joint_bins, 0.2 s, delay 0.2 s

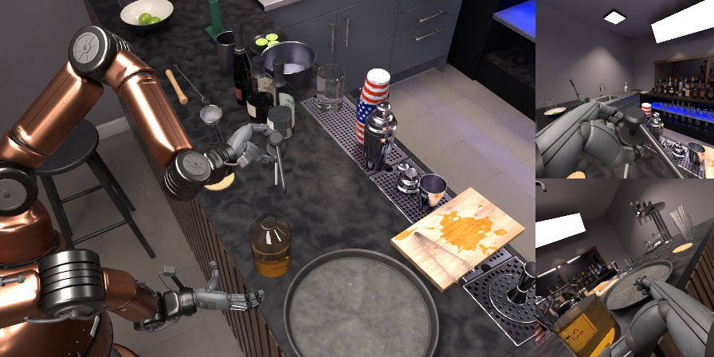R joints -32 92 -1 94 1 -78 69, 476 246 86, 32 94 -13, 95 -32 0, 81, tips 13 -32 89, 18 110 90, 3 111 91, -11 111 88. L joints 44 37 59 110 59 -101 -10, 532 382 381, 67 42 -61, 32 -91 -27, 33, tips 12 -16 104, 19 -62 105, 6 -62 105, -9 -36 47. Torso joints 356. Camera 761 -270 1055, -24 63 -74, 95 30 -5

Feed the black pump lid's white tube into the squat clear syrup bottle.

128 128 128 128 128 128 128 255 128 128 128 128 128 128 128 128 128 128 128 128 113 125 118 120 151 126 152 58 128 128 128 128 128 128 128 128 128 128 128 128 128
